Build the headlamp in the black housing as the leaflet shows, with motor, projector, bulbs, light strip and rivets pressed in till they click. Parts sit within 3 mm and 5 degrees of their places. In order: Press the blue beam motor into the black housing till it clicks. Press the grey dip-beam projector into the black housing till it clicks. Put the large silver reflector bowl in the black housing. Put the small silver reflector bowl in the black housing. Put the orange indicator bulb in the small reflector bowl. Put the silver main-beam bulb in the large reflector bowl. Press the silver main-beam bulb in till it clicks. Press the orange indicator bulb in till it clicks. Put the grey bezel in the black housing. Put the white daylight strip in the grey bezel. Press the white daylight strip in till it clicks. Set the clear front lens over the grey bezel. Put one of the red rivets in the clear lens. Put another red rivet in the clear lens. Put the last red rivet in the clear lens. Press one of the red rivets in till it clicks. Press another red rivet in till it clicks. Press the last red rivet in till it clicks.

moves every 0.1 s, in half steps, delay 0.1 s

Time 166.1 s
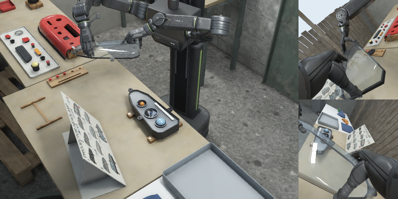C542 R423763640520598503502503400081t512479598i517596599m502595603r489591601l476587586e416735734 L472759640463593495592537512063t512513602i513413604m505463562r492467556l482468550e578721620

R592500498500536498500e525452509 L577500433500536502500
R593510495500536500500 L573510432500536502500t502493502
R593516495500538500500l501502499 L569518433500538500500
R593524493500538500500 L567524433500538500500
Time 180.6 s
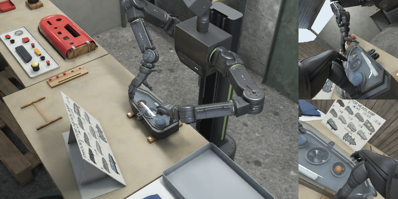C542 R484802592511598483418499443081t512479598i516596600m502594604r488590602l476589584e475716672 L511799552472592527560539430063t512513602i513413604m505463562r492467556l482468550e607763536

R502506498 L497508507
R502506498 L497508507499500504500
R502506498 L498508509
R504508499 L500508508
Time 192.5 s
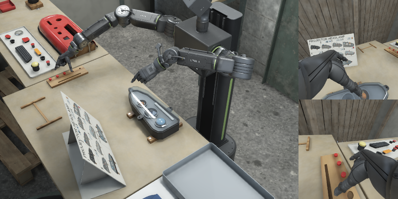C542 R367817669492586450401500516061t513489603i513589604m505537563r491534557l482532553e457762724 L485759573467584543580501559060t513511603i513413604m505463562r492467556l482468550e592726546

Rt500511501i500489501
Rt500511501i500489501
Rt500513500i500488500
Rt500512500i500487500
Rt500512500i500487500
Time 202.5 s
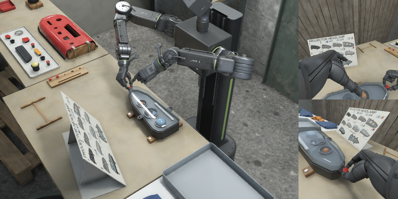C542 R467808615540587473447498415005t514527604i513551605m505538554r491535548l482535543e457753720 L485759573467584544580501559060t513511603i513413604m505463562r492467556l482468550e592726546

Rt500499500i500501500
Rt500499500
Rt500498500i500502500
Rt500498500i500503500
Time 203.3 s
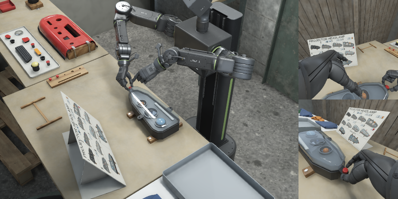C542 R467808615540587473447498415014t514521605i513557605m505537556r491535550l482534545e456753720 L485759573467584544580501559060t513511603i513413604m505463562r492467556l482468550e592726546

R502496500i500501500m500501503r500498503l501499503 L506498499
R502476502m500500502r500499503 L517496484
R498454502t500499500i500501500m500500502r500500502 L533496464e537520490
R488438511500502502500i500501500l500500502 L554506439502500502500e560538482
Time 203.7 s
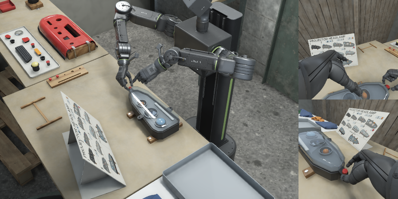C542 R467806615540587472447498415015t513520605i513559605m505538560r492533553l482532548e457753720 L487758571467584543580501559060t513511603i513413604m505463562r492467556l482468550e593727546

R472436523502506502500r500500501 L570522420e575558479
R444446543500510500500t500499500m500500501r500500501 L578538410e581574477
R419456559497512497500 L580548410e580580484
R404468573494514491500m500499501r500501501 L577554413e576580491
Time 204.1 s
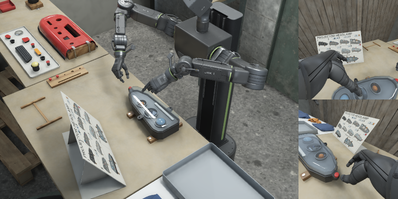C542 R460795620538588471443498418016t513520605i513560605m505537561r492533554l482532549e459751725 L499763557466583545580501559060t513511603i513413604m505463562r492467556l482468550e605736542

R399474578493516489500 L575558413e569580497
R397480579491518490500 L573560416e560574503
R396482577491520490500 L573564416
R396484577494522491500 L570572419500502498500
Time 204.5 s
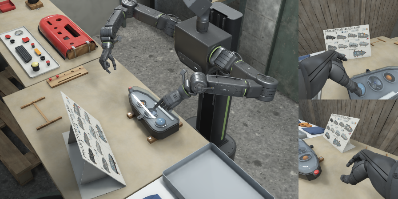C542 R441791633541583463435498424016t513519605i513560605m505536562r492534555l482533550e464756736 L512773541466583545580501559060t513511603i513413604m505463562r492467556l482468550e619751541

R396484577497522495500 L567578423
R398488576502522502500 L559586433
R398488576508522506500e503496503 L551590443498500498500
R398488575515524511500e502488500 L534582461
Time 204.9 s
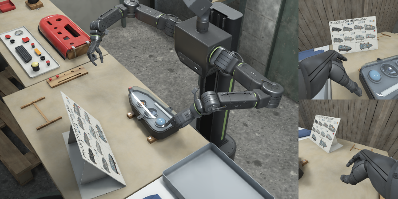C542 R422788646538582456425499433016t513519605i513560605m505536562r492534555l482533550e467759741 L524788528467583545581500559060t513511603i513413604m505463562r492467556l482468550e628762544

R400488574520524514500 L520566479
R401488572527522519500 L508538492
R403490569532522522500 L504516499
R404490567536520523500
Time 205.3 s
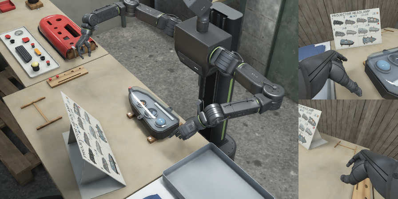C542 R403786659525589463417499444016t513519605i513560605m505536562r492534555l482533550e466757741 L527799524467583544581500559060t513511603i513413604m505463562r492467556l482468550e630766545

R406492564538520522500
R406494564540520522500e478472456
R404496565539520520500e478472450
R404498565535518519500e475474442
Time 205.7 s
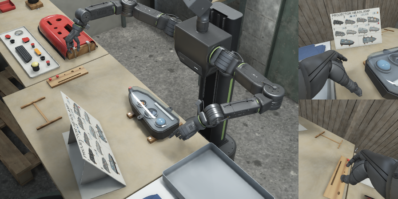C542 R385786672510598481411500454016t513519605i513560605m505536562r492534555l482533550e463753735 L527799524467584544581500559060t513511603i513413604m505463562r492467556l482468550e630766545

R408504564530516516500
R424510552523512511500
R443514540516510507500
R468512522
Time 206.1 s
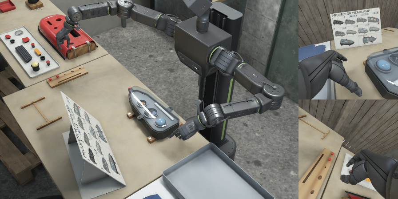C542 R370787683502600497407500462016t513519605i513560605m505536562r492534555l482533550e459750725 L527799524467584544581500559060t513511603i513413604m505463562r492467556l482468550e630766545

hold
hold
hold
R502498500500500502500 B500499501
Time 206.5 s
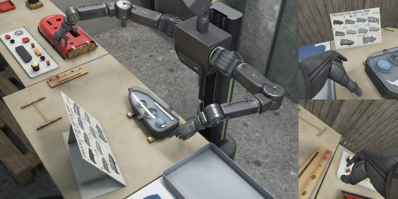C542 R367788685500600500407500464016t513519605i513560605m505536562r492534555l482533550e457751721 L527799524467584544581500559060t513511603i513413604m505463562r492467556l482468550e631766545

B497492510
B491479527
L501496506 B487466544
B484457555
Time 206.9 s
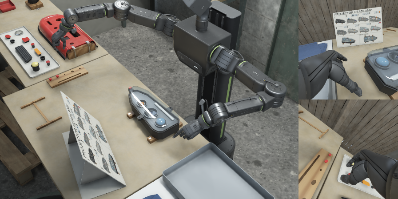C542 R364788678500600500409500459016t513519605i513560605m505536562r492534555l482533550e454751721 L534800527465583543578500563060t513511603i513413604m505463562r492467556l482468550e634766552

B483454558
B484458554
B488467543
B492480527
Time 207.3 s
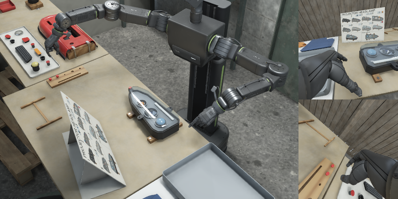C542 R358789664500600499417500444016t513519605i513560605m505536562r492534555l482533550e440751719 L550798543459584535566501575060t513511603i513413604m505463562r492467556l482468550e646766583

hold
hold
hold
hold
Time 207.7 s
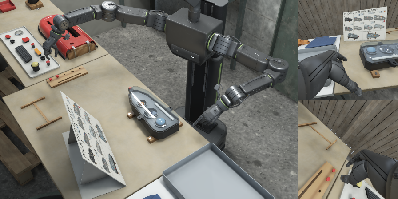C542 R358788660500600500419500442016t513519605i513560605m505536562r492534555l482533550e436751718 L554799544457584535563500577060t513511603i513413604m505463562r492467556l482468550e648766592

hold
hold
hold
hold
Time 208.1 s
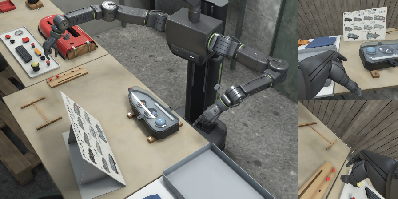C542 R358788660500600500419500442016t513519605i513560605m505536562r492534555l482533550e436751718 L553799545457584534564500577060t513511603i513413604m505463562r492467556l482468550e648766591

R502518502
R503542503
R501572504
R500590502
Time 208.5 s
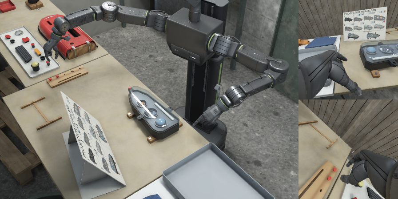C542 R358793660500600500419500442016t513519605i513560605m505536562r492534555l482533550e436752719 L554799545457584535564500577060t513511603i513413604m505463562r492467556l482468550e648766591

R500598502
R502592502
R502574502
R503554503
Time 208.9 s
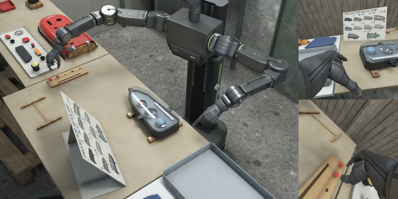C542 R358810660500600500419500442016t513519605i513560605m505536562r492534555l482533550e435759720 L553799545457584535564500577060t513511603i513413604m505463562r492467556l482468550e648766591

R502534502e501506494
R502520502
hold
R502504502
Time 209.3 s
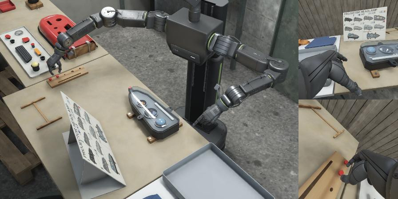C542 R358817660500600500419500442016t513519605i513560605m505536562r492534555l482533550e435761719 L553799545457584535564500577060t513511603i513413604m505463562r492467556l482468550e648766591

hold
hold
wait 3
R502512502498500498500
R502522502497500497500
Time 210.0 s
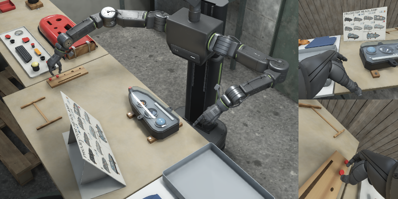C542 R358817660500600500419500442016t513519605i513560605m505536562r492534555l482533550e435761719 L554799545457584535564500577060t513511603i513413604m505463562r492467556l482468550e648766591

R502524502
R502518500
R502512502
R502506502
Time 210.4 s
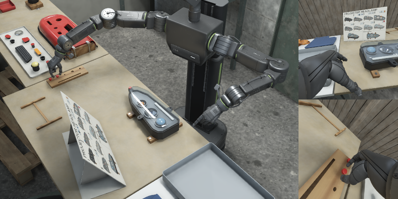C542 R358821660501600499419500442016t513519605i513560605m505536562r492534555l482533550e435763718 L553799545457584535564500577060t513511603i513413604m505463562r492467556l482468550e648766591

hold
hold
Rt500503500i500497500
Rt500505500i500495500
Rt500505500i500495500
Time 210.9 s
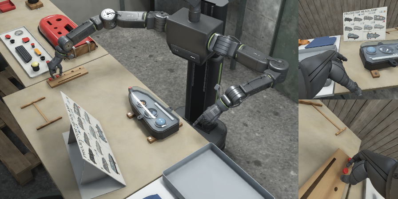C542 R358822660501600499419500442016t513520605i513559605m505536562r492534555l482533550e435764718 L553799545457584535564500577060t513511603i513413604m505463562r492467556l482468550e648766591

Rt500505500i500495500
Rt500504500i500495500
Rt499504500i500495500
Rt500504500i501494500
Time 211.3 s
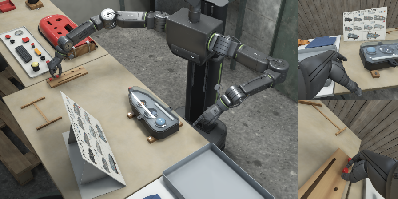C542 R358822660501600499419500442007t513525605i513553606m505536562r492534555l482533550e435764718 L554799545457584535564500577060t513511603i513413604m505463562r492467556l482468550e648766591

Rt500502499i500497499
Rt501506498i501494498m500500499r500500499l500500499
Rt501508497i501493497m500500497r500500497l501500498
Rt501509498i501492498
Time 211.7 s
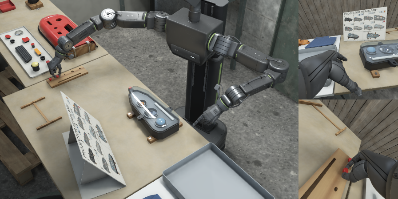C542 R358822660501600499419500442005t513526605i513551606m505536562r492534555l482533550e435764718 L554799545457584535564500577060t513511603i513413604m505463562r492467556l482468550e648766591

Rm500500497l501500498
Rm500500497r500500498l500500498
Rr500500498
hold
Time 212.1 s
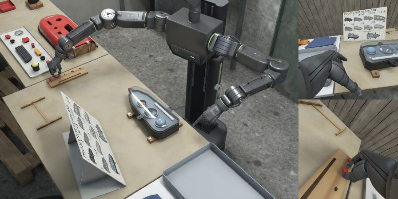C542 R358822660501600499419500442004t513527605i513551606m506537558r492534552l483533547e435764718 L554799545457584535564500577060t513511603i513413604m505463562r492467556l482468550e648766591

Rm500500497r500500498l500501498
hold
R500488502
R502476502
R507462496500498500500m500501499r500501499l500501499
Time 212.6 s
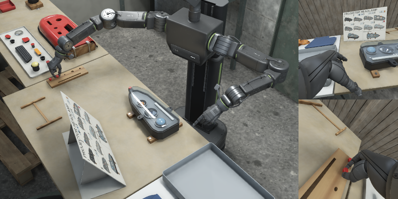C542 R358822660501600499419500442004t513527605i513551606m506537555r492534550l482534545e435763718 L553799545457584535564500577060t513511603i513413604m505463562r492467556l482468550e648766591

R520456487500494500500
R542452468500486500500
R565450450500482500500
R581452434500476500500r499501499
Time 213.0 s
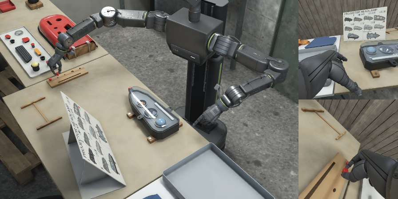C542 R361815658501600499421500439005t513527605i513551606m506538554r492535549l482534544e435761720 L553799545457584535564500577060t513511603i513413604m505463562r492467556l482468550e648766591

R592458428500474500500e503472505
R597464422500472500500
R599468422500470500500
R599470420500468500500
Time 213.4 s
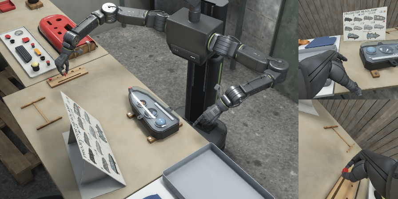C542 R376807645501600499431500427005t513527605i513551606m506538554r491535548l482535544e436756723 L554799545457584535564500577060t513511603i513413604m505463562r492467556l482468550e648766591

R599472420500466500500
R599474422500464498500e499484467
R601476422500464498500e500482463
R601476422498464498500e500480457
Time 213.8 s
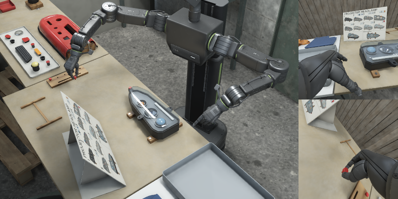C542 R394802631501600500447500415005t513527605i513551606m506538554r491535548l482535544e436753719 L554799545457584535564500577060t513511603i513413604m505463562r492467556l482468550e648766591

R601478420498464500500
R599478420498462500500
R599480420500462500500
R597482422500462500500e506488435
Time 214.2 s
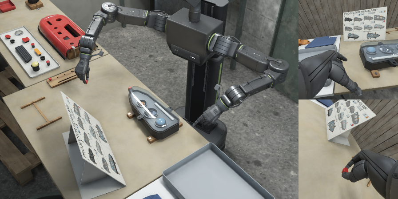C542 R412798616500600500468500405005t513527605i513551606m506538554r491535548l482535544e436750712 L554799545457584535564500577060t513511603i513413604m505463562r492467556l482468550e648766591

R599484422500462500500e509488430
R599484422498462498500e512490427
R599484422498464498500
R597484422498464500500
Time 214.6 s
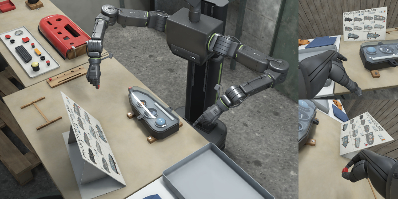C542 R429795602500600500491500400005t513527605i513551606m506538554r491535548l482535544e438748700 L554799545457584535564500577060t513511603i513413604m505463562r492467556l482468550e648766591

R599486422500464500500
R599488422500466500500e529502411
R599490422498466500500e535502410
R599492422498468500500e541508409
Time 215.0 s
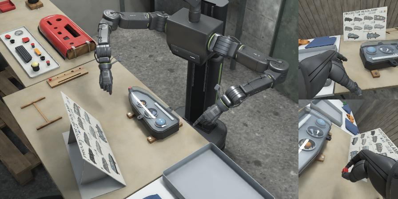C542 R447793587500600500514500401005t513527605i513551606m506538554r491535548l482535544e442748685 L554799545457584535564500577060t513511603i513413604m505463562r492467556l482468550e648766591

R597494422498470500500e548512405
R599496422498472498500e555514408
R597500422498472498500e563518408
R592512428498474500500e568524411
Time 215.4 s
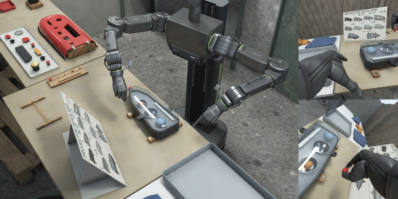C542 R465792573500600500533500405005t513527605i513551606m506538554r491535548l482535544e450749668 L554799545457584535564500577060t513511603i513413604m505463562r492467556l482468550e648766592

R584522436498478500500e568528419
R558538456498484500500
R532546476
R509544494
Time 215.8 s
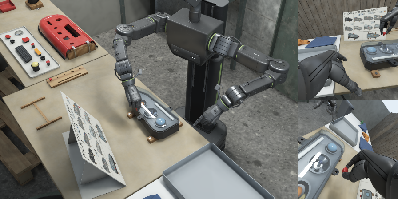C542 R480795560500600500546500411005t513527605i513551606m506538554r491535548l482535544e462753655 L554799544457584535564500577060t513511603i513413604m505463562r492467556l482468550e648766591

R500532502
R499518504
R501510504
Rt502508498i501492497
